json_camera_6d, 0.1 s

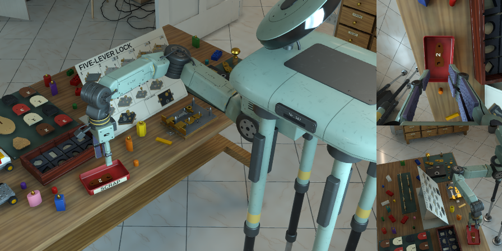R -273 101 1568, 0 78 62, -54 -52 66, 42. Base. Camera 1960, 0 -78 -63
{"arm": {"position": [-0.273, 0.101, 1.568], "rotation": [-0.843, 0.334, -0.422, -0.539, -0.523, 0.661], "gripper": 0.042}, "base": [0.000, 0.000, 0.000]}

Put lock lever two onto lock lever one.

{"arm": {"position": [-0.263, 0.072, 1.562], "rotation": [-0.862, 0.316, -0.396, -0.507, -0.539, 0.673], "gripper": 0.042}, "base": [0.000, 0.000, 0.000]}
